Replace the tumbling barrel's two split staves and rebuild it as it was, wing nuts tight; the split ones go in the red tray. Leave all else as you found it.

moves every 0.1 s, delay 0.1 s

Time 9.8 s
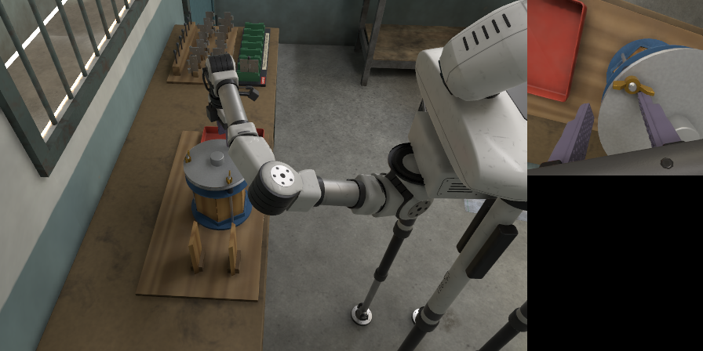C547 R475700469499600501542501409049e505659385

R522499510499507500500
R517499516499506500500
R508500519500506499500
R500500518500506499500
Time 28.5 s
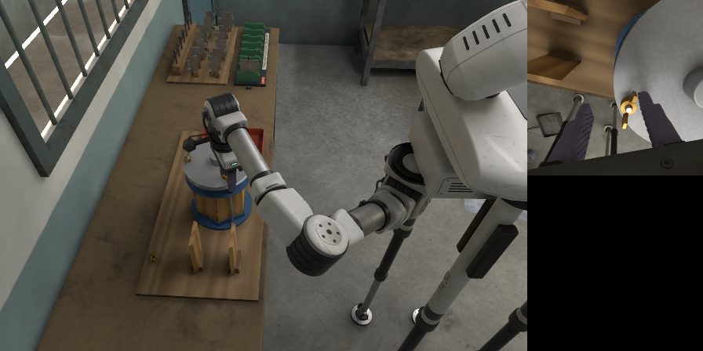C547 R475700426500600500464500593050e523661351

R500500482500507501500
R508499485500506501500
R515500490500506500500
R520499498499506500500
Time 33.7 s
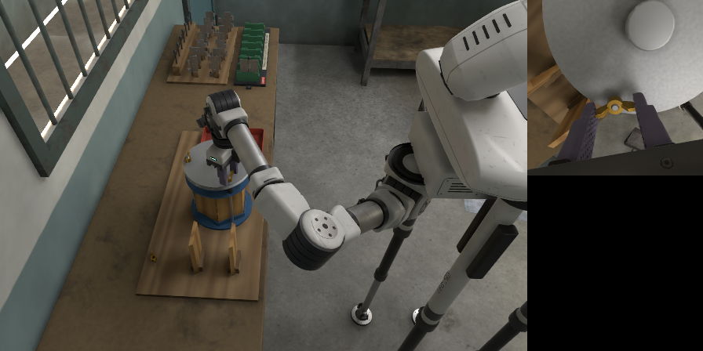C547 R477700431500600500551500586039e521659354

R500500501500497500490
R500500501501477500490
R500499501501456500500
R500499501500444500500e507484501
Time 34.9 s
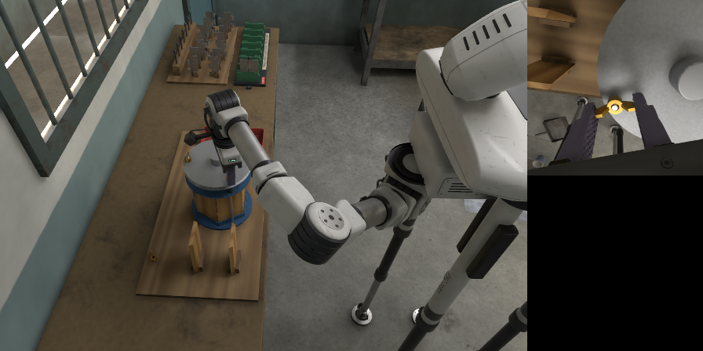C547 R477700431500600500470500595039e523654355

R498480500
R488474498
R475474495
R457482491
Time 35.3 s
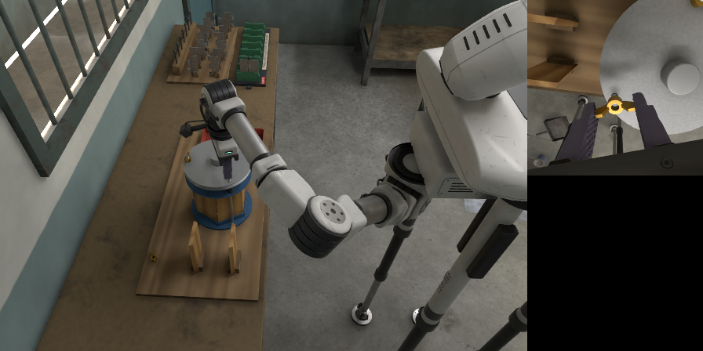C547 R472691430500600500471500596039e523651358

R444492488
R439506487500499500500
R440519487
R445532488499499501500
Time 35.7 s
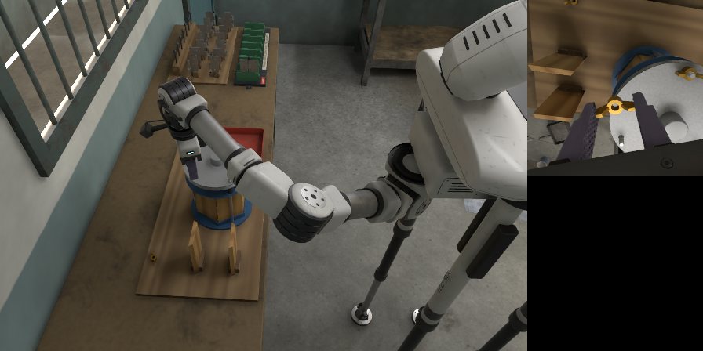C547 R448692425501600501470500595039e514654367

R451542490
R459551492499499501500
R466557493
R474561494500499501500
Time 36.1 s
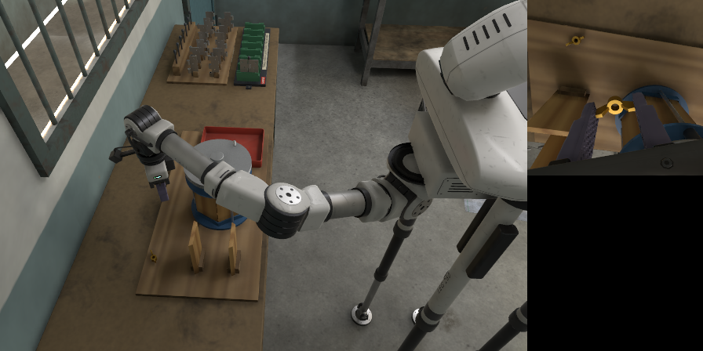C547 R431711422501600500468500595039e506665375

R481564496
R487565497
R492562499500500501500
R496551499
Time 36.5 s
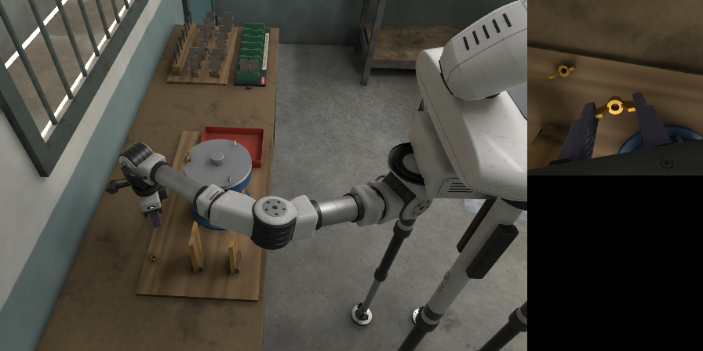C547 R424737421500600500468500595039e503679376

R498538500
R499525500
R500516500
R500508499
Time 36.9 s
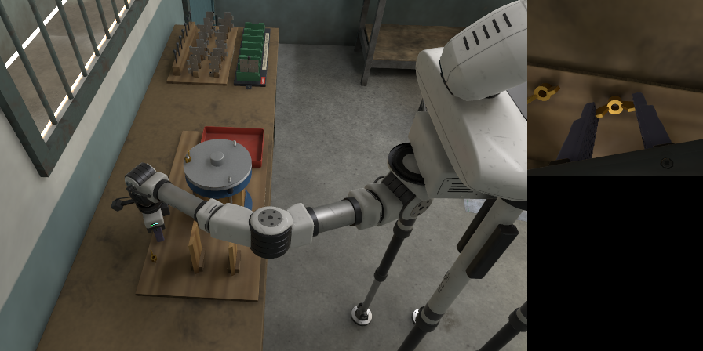C547 R424749421500600500468500595039e502685376

hold
hold
R500501500500500500514
hold
hold
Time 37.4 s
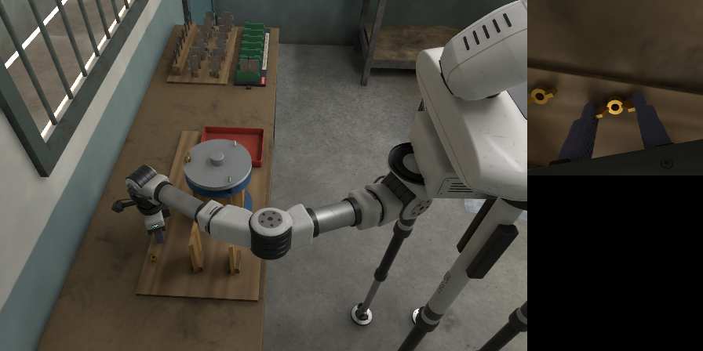C547 R424750420500600500468499595041e502685376

hold
hold
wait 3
R500486500
R500471501
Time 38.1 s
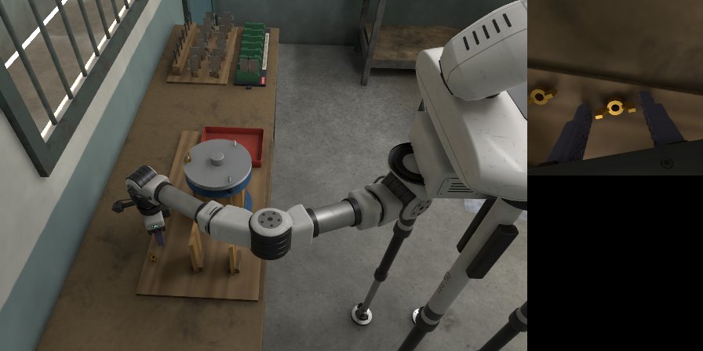C547 R424750420500600500468500595053e502684376

R499454507500501500500
R498445514500504500500
R499441524500508499500
R501442532500511499500
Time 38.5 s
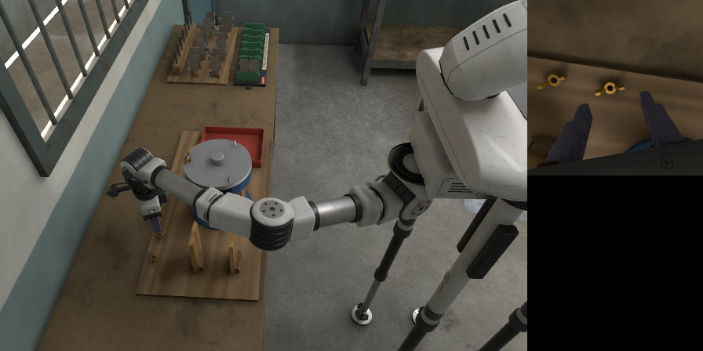C547 R423730424499600500471499596053e502674381

R506445537500513500500
R512447538500515500500
R521449537500515500500
R529452535500514500500
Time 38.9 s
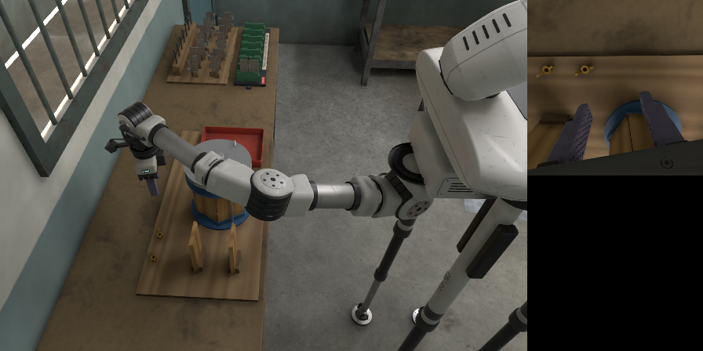C547 R427707439500600500491500600053e502663391

R538460528500511500500e507481497
R543469522500509500500
R537486512
R526499505500502499500
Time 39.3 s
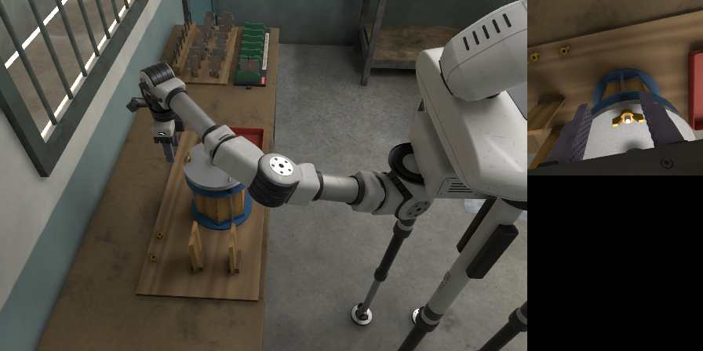C547 R443692450499600500506500600053e505656388

R513505500
R504503500
hold
R500500500500500500500
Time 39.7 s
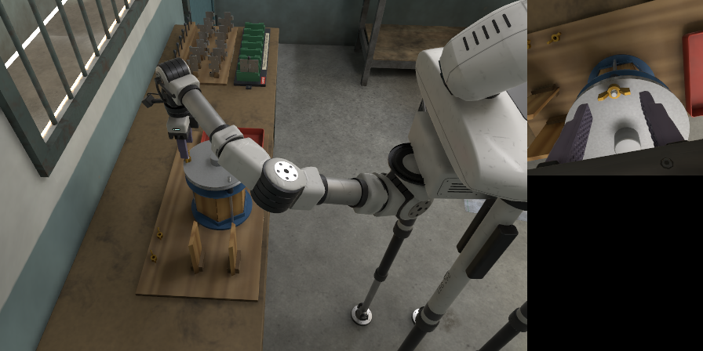C547 R448693451500600500507500600053e506656385

R500502500
R500509500
R499518500
R498521499
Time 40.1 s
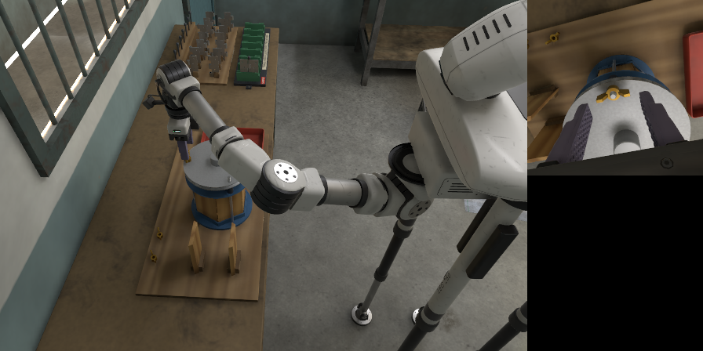C547 R448696451500600500507500600053e505658384

R499519499
R500512499
hold
R500500500
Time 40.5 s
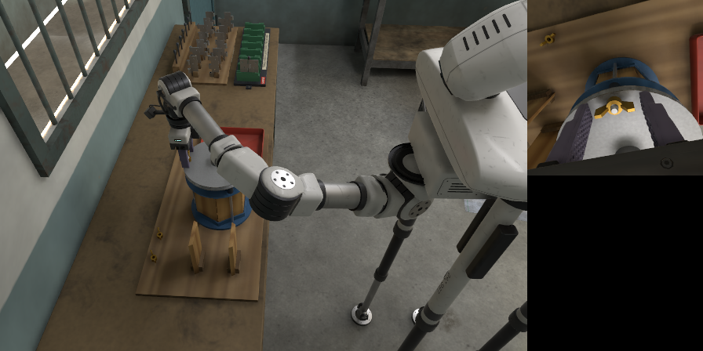C547 R447702451500600500507500600053e505660383

R500499500500500500460
R500500500500500500460
R500500500500500500460
R500500500500500500460
R500500501500500500490
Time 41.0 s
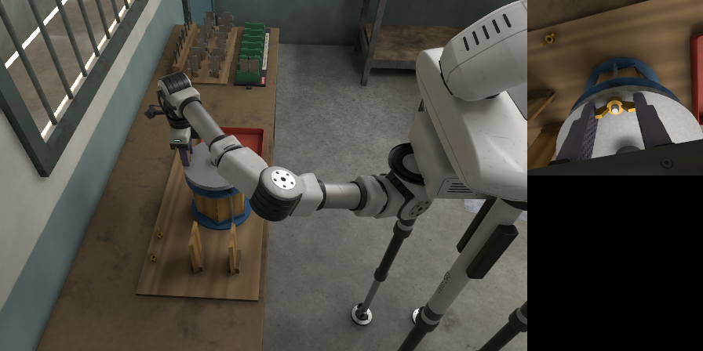C547 R447701451500600500507500600039e505660383

R500500501500500500490
R500500500500500500490
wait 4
R500500501500477500500
R500500501500454500500
R500500501500442501500
R500500500500445501500
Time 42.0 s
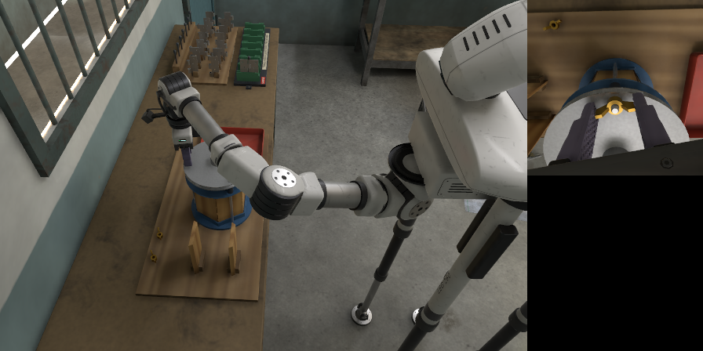C547 R447701451500600500466500594039e506658383

R500500500500465500500
R500500501500487500500
R500500501500498500500
hold
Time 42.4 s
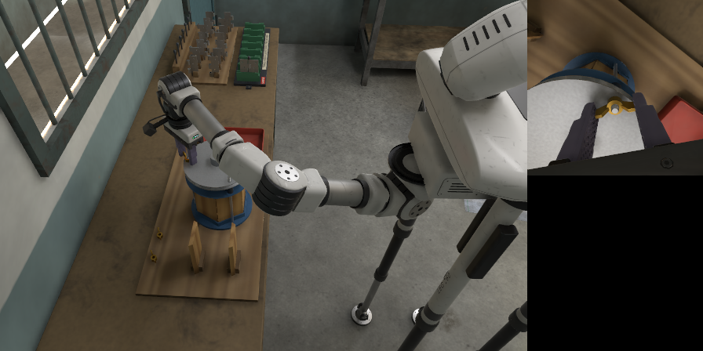C547 R447701451500600500431500572039e506656383

R500500501500500500511
hold
hold
hold
R499499498
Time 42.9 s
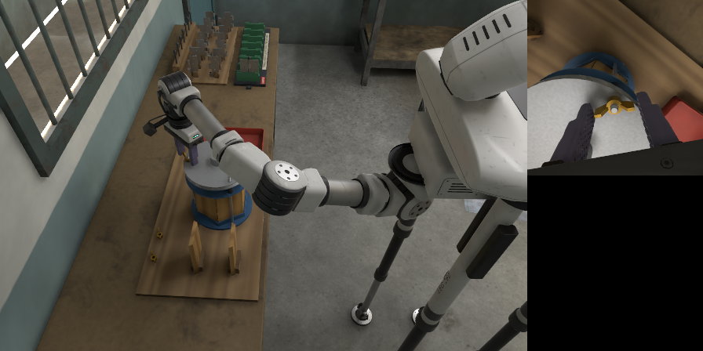C547 R448701451500600500431500572050e506656384

R494497494
R488496491
R486497498
R489500508
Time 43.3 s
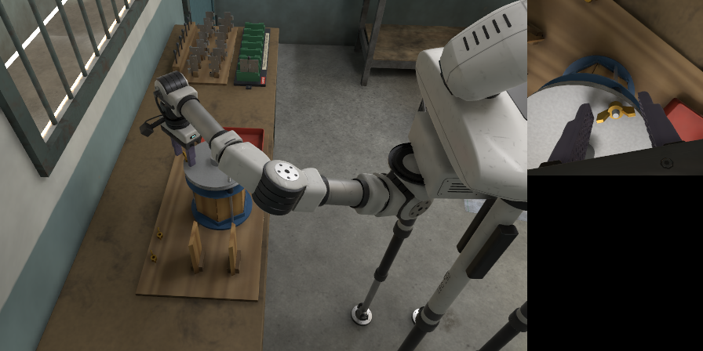C547 R444700449500600500431500572050e506656385

R501500513500502500500
R513500513500504500500
R516499516500506500500
R513499520500506500500
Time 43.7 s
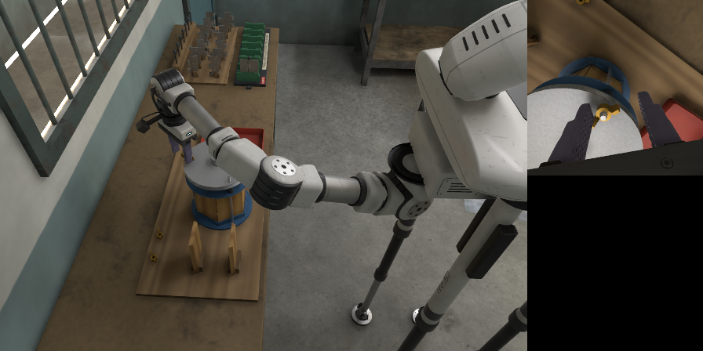C547 R445700453500600500433500575050e505656387

R505500521500506500500
R496500517500506500500
R488500511501507500500
R483500505501507500500
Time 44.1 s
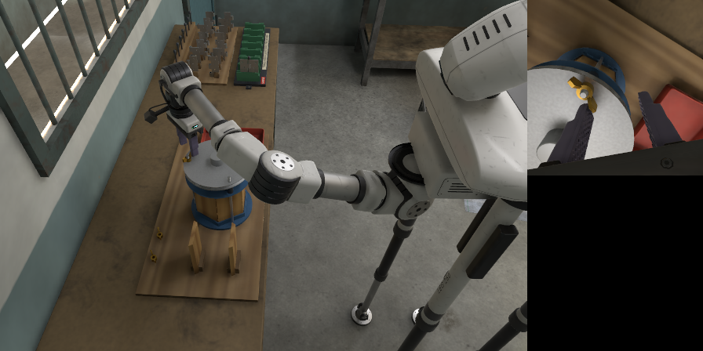C547 R446700461500600500440500580050e503657394

R481501496500506500500
R483500489500506500500
R488500483500507500500
R496500481500507501500
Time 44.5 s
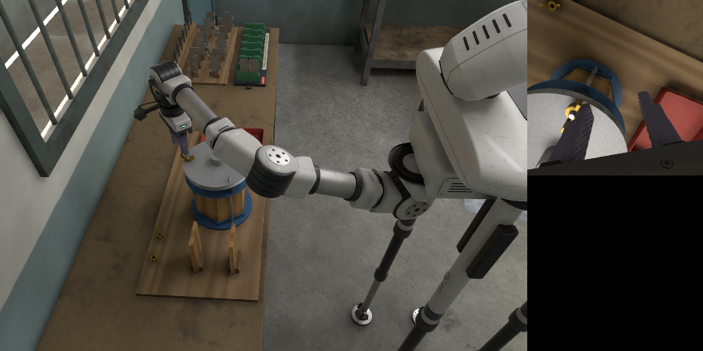C547 R440700459500600500448500586050e502658396

R505500484500506501500
R513499488500506500500
R519499494499507500500
R524499503499507500500
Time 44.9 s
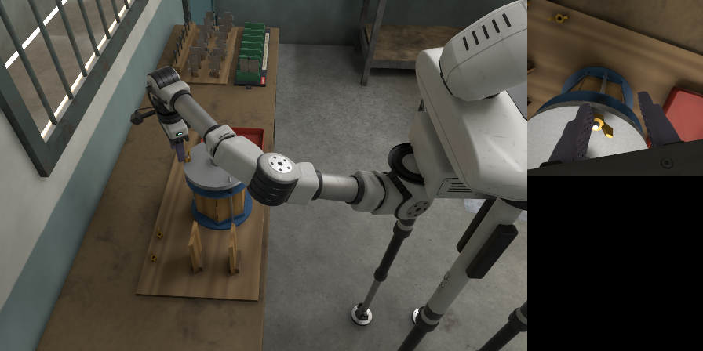C547 R442700453500600501456499590049e504658388

R522499510500507500500
R518499516500506499500
R509500518500506499500
R500500518500506500500
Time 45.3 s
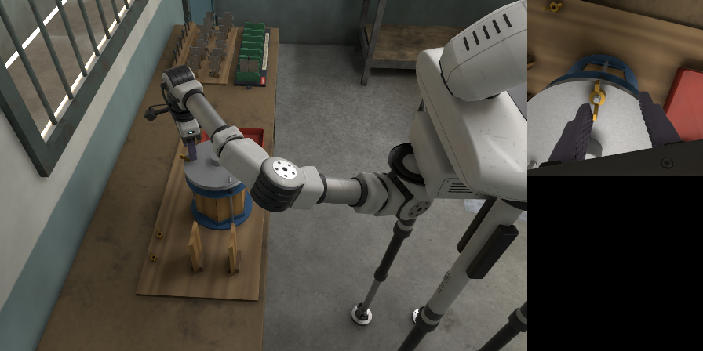C547 R450700457500600500465500594050e505657388

R491500514500507500500
R484500509500507500500
R481501501500506500500
R481500494501506500500
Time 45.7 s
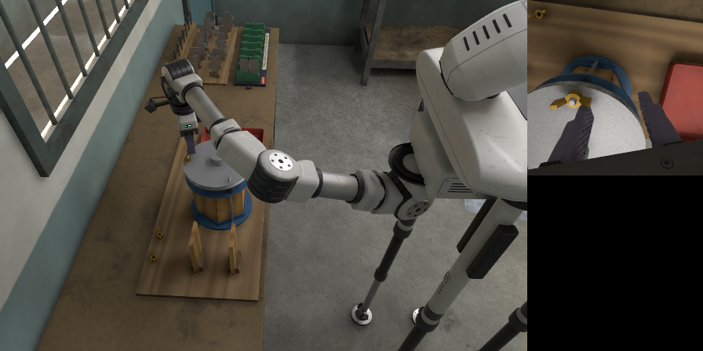C547 R446700462500600500475500597050e503658395

R485500488501507500500
R491500484500507500500
R501500483500506500500
R510500484500506501500
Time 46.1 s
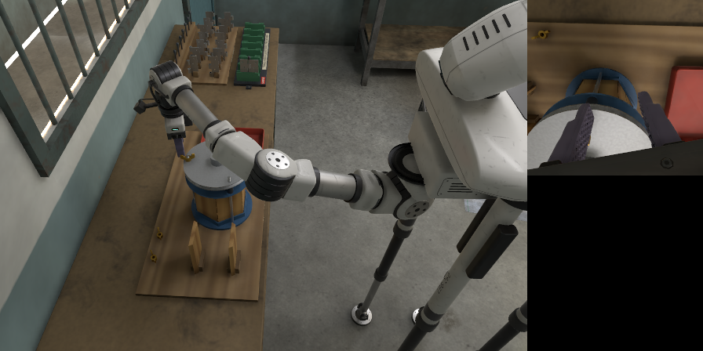C547 R441700458500600500484500599049e503659393

R517500488499507501500
R522500494499507500500
R524499504500507499500
R521499510500506500500
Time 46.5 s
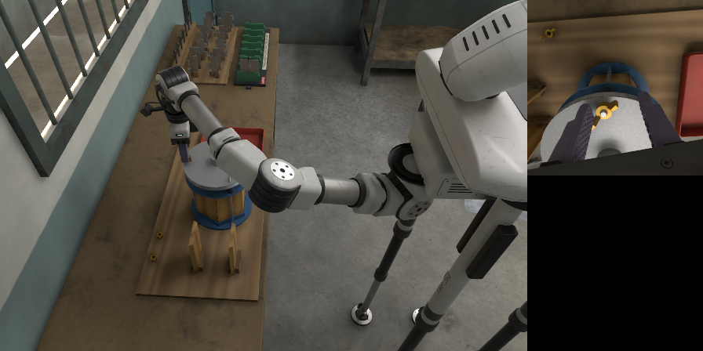C547 R448700454500600500493500600050e505658385

R513499515500506500500
R504500517500506500500
R495500517500507499500
R487500514500507499500
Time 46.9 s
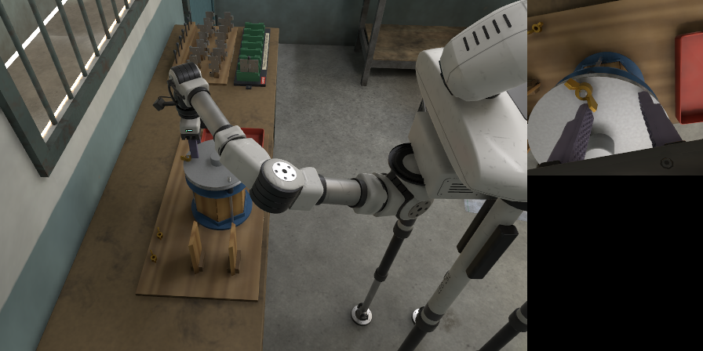C547 R452699459499600500502500600050e504658389

R482500507500506500500
R480500500500506500500
R483500492500507500500
R488501487501507500500
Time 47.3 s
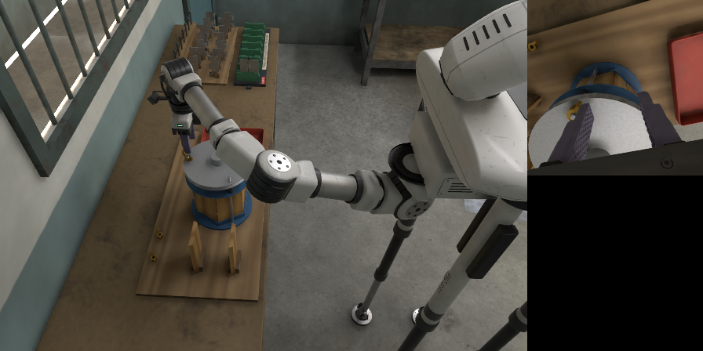C547 R445699462500600500512500599050e502659395

R497500483501506501500
R505500482500506501500
R514500484499507500500
R520500488499507500500e505501478
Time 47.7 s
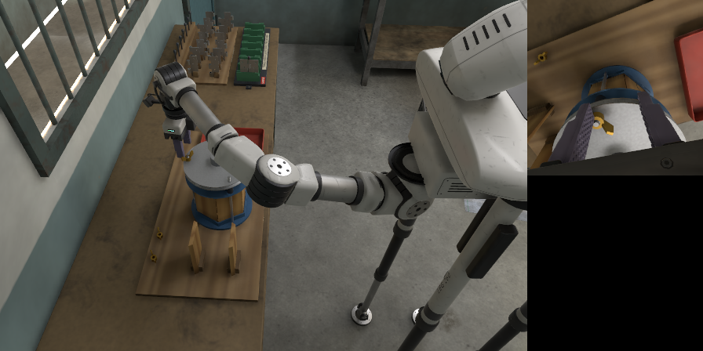C547 R445699456500600501521500598049e504659388

R524499496500506500500
R523499503500506499500
R516499511500506499500
R508500515500506500500
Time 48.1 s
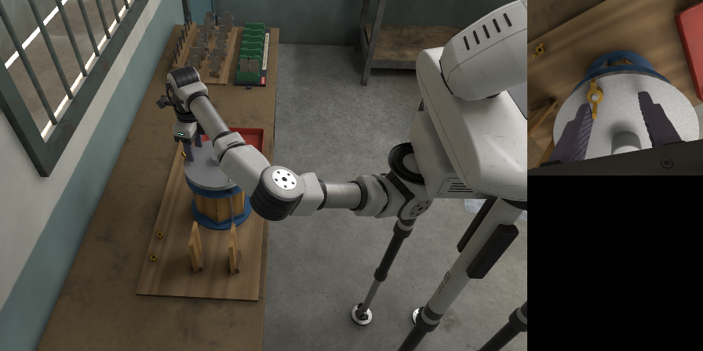C547 R454699455500600500530500595050e505659383

R499500518500507500500
R491500517500507500500
R484500512500507499500
R481500506501506500500
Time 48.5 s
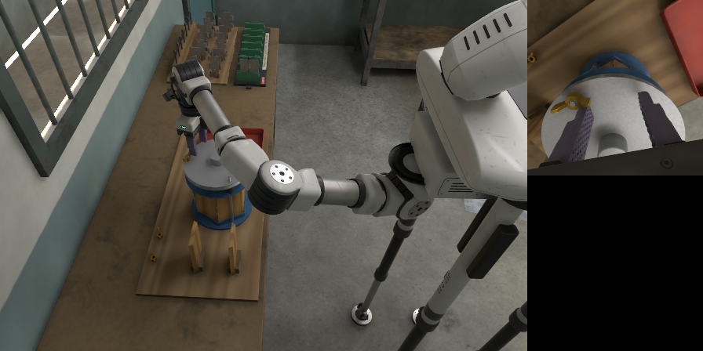C547 R453699461500600500539500592050e503660390

R481500498501506500500
R485500490500507500500
R493500484500507500500
R499500481500506501500
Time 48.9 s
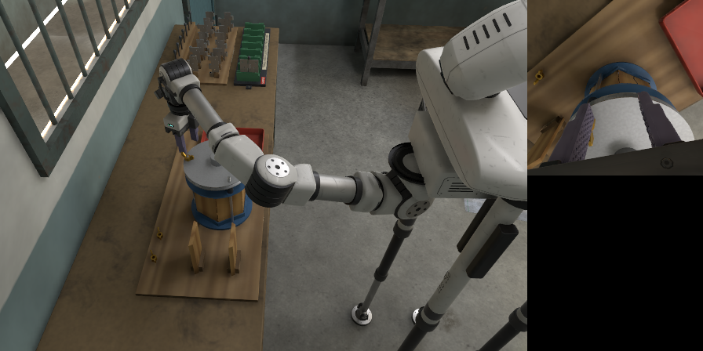C547 R446699460501600500548499588049e502661391

R498500481
R495500484
R498502488
R504503492
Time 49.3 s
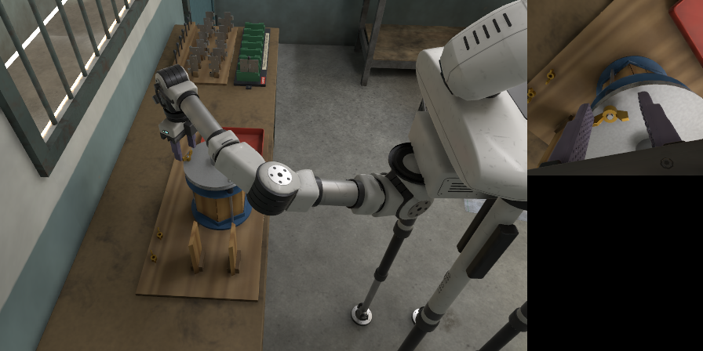C547 R445699453500600500551500586050e504661386

R506503495
R505502497
R503501499500501500500
hold
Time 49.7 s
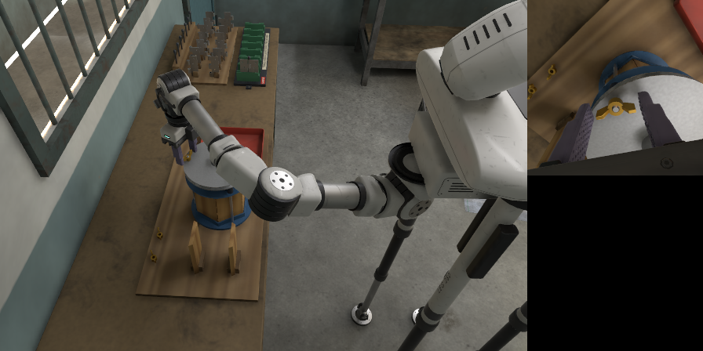C547 R447700451500600500551500586050e504661383

hold
R500500500500500500460
R500500500500500500460
R500500500500500500460
hold
R500500500500500500460
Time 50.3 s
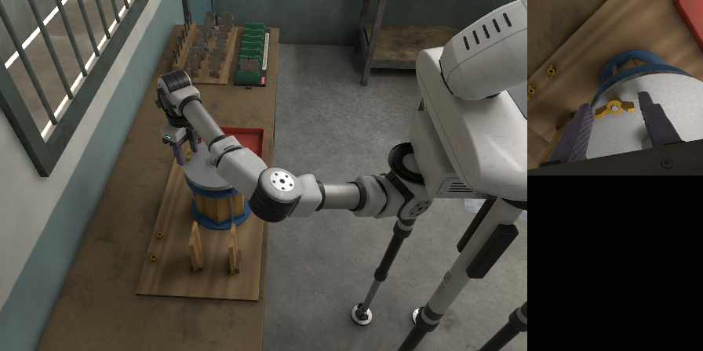C547 R447700451500600500552500586040e504661383

R501500500500500500490
R501500500500496500490
R500500500500477500490
R500500500500456500500
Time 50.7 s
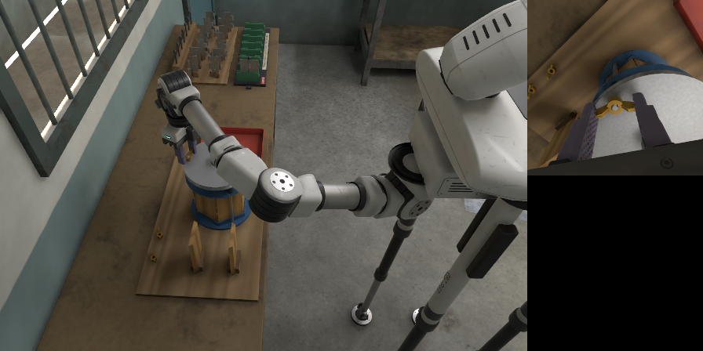C547 R447700451500600500547500588039e505661383

R500500500500444500500
R500500500500446500500
R500500500500465500500
hold
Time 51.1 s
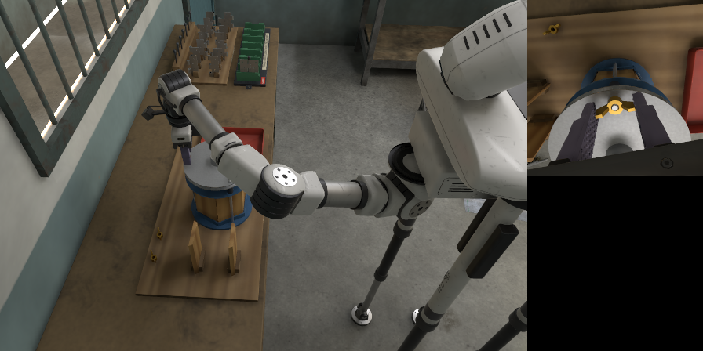C547 R447700451500600500476499597039e506658383

hold
R500500500500500500500
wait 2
R500491500
R500482499
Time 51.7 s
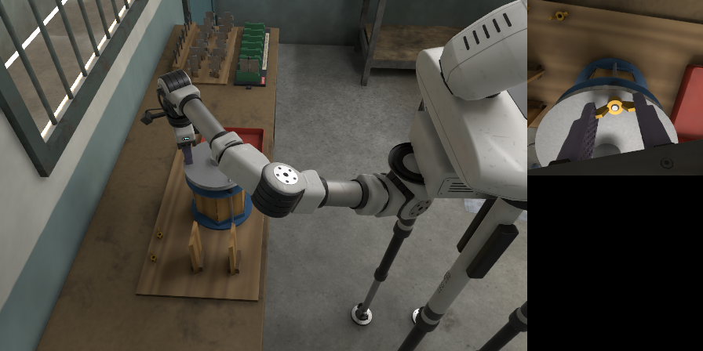C547 R447700451500600500471500596039e506657383

R497480491
R493487479
R487497463
R482506452
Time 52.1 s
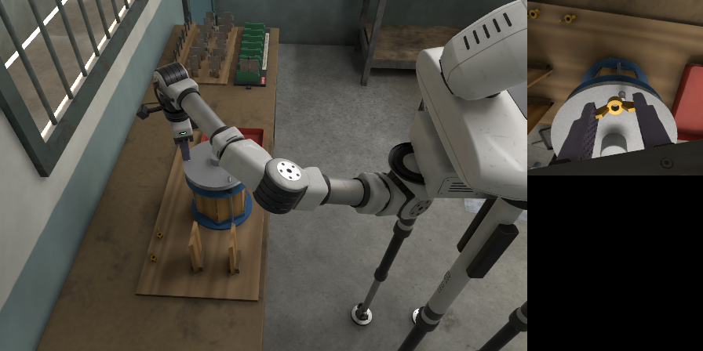C547 R445693445500600500471500596039e508655381

R480514446500499500500
R479519445
R480523446499499500500
R481526447499499500500
